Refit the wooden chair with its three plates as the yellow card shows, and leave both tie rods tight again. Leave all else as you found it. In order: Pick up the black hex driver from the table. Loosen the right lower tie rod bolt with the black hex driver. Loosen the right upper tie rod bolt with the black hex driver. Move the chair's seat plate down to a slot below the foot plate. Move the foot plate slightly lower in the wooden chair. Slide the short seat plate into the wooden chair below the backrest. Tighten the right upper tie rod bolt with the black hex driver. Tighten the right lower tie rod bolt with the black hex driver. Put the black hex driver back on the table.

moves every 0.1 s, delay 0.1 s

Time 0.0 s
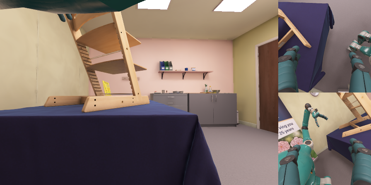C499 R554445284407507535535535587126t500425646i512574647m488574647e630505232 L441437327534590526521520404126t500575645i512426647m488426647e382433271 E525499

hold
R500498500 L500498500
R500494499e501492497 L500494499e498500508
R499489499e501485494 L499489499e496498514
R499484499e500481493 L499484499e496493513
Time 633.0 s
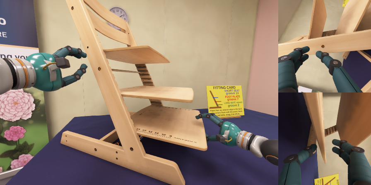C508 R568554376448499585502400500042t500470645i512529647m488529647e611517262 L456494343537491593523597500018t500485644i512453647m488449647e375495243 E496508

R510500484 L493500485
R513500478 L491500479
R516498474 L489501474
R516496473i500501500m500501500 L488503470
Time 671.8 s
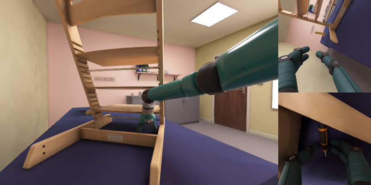C502 R508566406497597524402502478034t500474645i512524647m488524647e553492332 L412524270489510599532594493018t500485644i512453647m488449647e402520139 E468501

R500503501497500499500
R499502500
Ri500501500
Ri500502500
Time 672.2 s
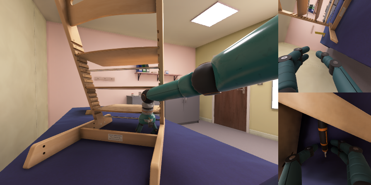C502 R508567406498598521402502478033t500474645i512524646m488524647e549492332 L412524270489510599532594493018t500485644i512453647m488449647e402520139 E468501

hold
Ri500503500
hold
Ri500503501
R500502500
hold
Ri500503501
hold
Ri500504502
hold
Rt500504500i500499501m500495500
R500503500t500505500i500496501
Rm500494500
Rt500505500i500496500m500494500
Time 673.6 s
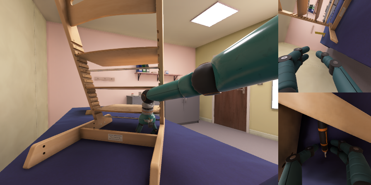C502 R508567406497598521402502478029t500476645i512523646m488522647e549492332 L412524270489510599532594494018t500485644i512453647m488449647e402520139 E468501

Rt500505500i500495500m500494500
Rt500505500i500495500m500494500
Rt500505500m500494500
Rt500499500i500495500m500499500
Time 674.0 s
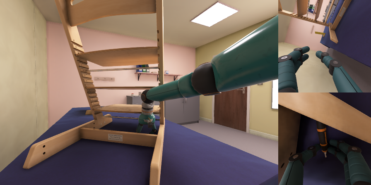C502 R508567406497598521402502478019t500482646i512521646m488515647e549492332 L412524270489510599532594494018t500485644i512453647m488449647e402520139 E468501

Rt500499500
Ri500494500
hold
Rt500501500i500494500
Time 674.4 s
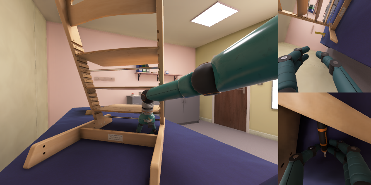C502 R508567406497598521402502478019t500481646i512520647m488515647e549492332 L412524270489510599532594494018t500485644i512453647m488449647e402520139 E468501

Ri500494500
Ri500493499
hold
Ri500492499
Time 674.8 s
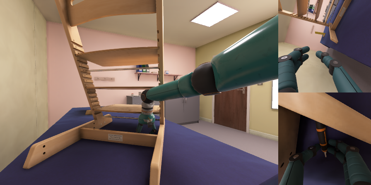C502 R507566406497598521402501478019t500481646i512518648m488515647e549492332 L412524270489510599532594494018t500485644i512453647m488449647e402520139 E468501

hold
hold
Ri500492499
Ri500492499
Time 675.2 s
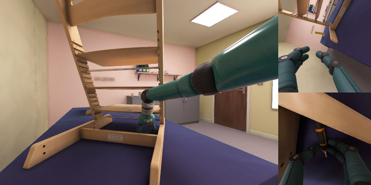C502 R507566406497598521402501478018t500481646i512517648m488515647e549492332 L412524270489510599532594494018t500485644i512453647m488449647e402520139 E468501

hold
Ri500491498
Rt500502499i500495498m500498499
Rt500515494i500486494m500488495
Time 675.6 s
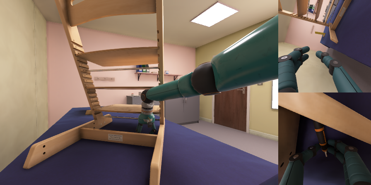C502 R507566405497598521402501478018t500481646i512516648m488515647e549492332 L412524270489510599532594494018t500485644i512453647m488449647e402520139 E468501

Rt500527487i500476489m500479491
Rt500533481i500470485m500473487
Rm500474487
hold
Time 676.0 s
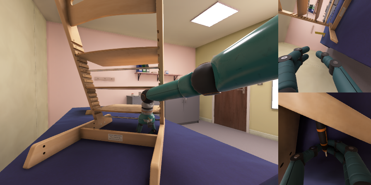C502 R507566406497598521402501478011t500486644i512515647m488513646e549492332 L412524270489510599532594494018t500485644i512453647m488449647e402520139 E468501

hold
hold
R502502500
R501500500
R499498501501500500500
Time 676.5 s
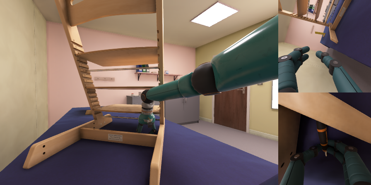C502 R508566406497598522402502478010t500486644i512514647m488512646e549492332 L412524270489510599532594494018t500485644i512453647m488449647e402520139 E468501

R498496501502500501500
R497494502503499501500
R497495503504499501500
R497496502503500501500
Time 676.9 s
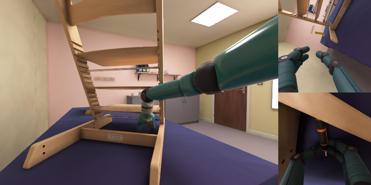C502 R507565406496597525403502477010t500486644i512514647m488512646e551492332 L412524270489510599532594494018t500485644i512453647m488449647e402520139 E468501

R498497502502500501500
R498498501502500500500
hold
R500500500500500500500
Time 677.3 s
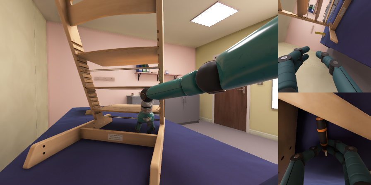C502 R506564407495596528403502478010t500486644i512514647m488512646e553491332 L412524270489510599532594494018t500485644i512453647m488449647e402520139 E468501

hold
hold
R500499500502500499500
R501497501505499498500e508494501
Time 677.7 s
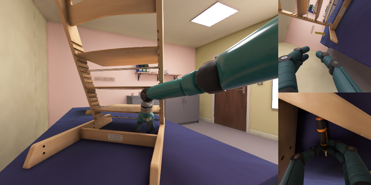C502 R506564407495596528403502478010t500486644i512514647m488512646e553491332 L412524270489510599532594493018t500485644i512453647m488449647e402520139 E468501

R503495503509499497500
R504493504511499496500
R504493503512499496500
R503493503512498496500
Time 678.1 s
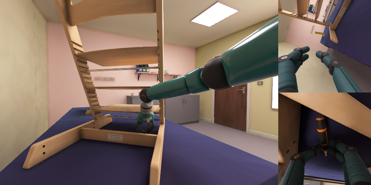C502 R507561409500591542403510477010t500486644i512514647m488512646e557489333 L412524270489510599532594494018t500485644i512453647m488449647e402520139 E468501

R503493504512498496500
R504493504512498496500
R503493503512498496500
R502492502511499496500
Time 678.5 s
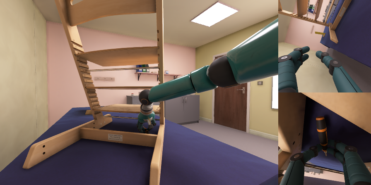C502 R509558411503582558405520477010t500486644i512514647m488512646e562487332 L412524270489510599532594494018t500485644i512453647m488449647e402520139 E468501

R501489499508499496500
R500485495504498497500
R499483491500498497500
R498481489498499497500
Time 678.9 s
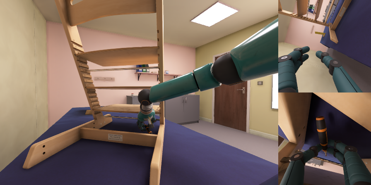C502 R509552410505575566406527477010t500486644i512514647m488512646e565485332 L412524270489510599532594494018t500485644i512453647m488449647e402520139 E468501

R497481489497499497500
R496481489497498497500
R494485485496499498500
R491488482495500500500e499489501
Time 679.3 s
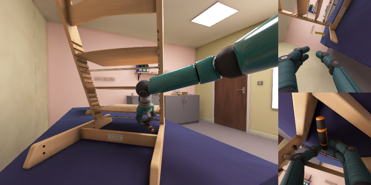C502 R508544405507577563408530473010t500486644i512514647m488512646e567480332 L412524270489510599532594494018t500485644i512453647m488449647e402520139 E468501

R488492479494501502500
R485494477494501503500
R484495476494501503500
R484495476493501503500
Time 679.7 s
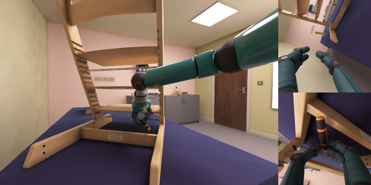C502 R502540395505583556407525472010t500486644i512514647m488512646e567476333 L412524270489510599532594494018t500485644i512453647m488449647e402520139 E468501

R484496476493502504500
R483496476493502504500
R481496474493501504500
R480497472493501505500
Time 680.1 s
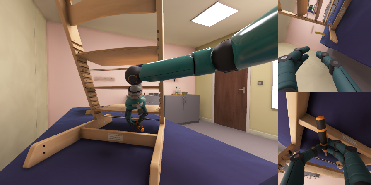C502 R495538384502588547405517472010t500486644i512514647m488512646e565476333 L412524270489510599532594494018t500485644i512453647m488449647e402520139 E468501

R479497472493502506500e493498501
R480497473494502505500e492498501
R483497478495502504500e494499500
R488498484496501503500
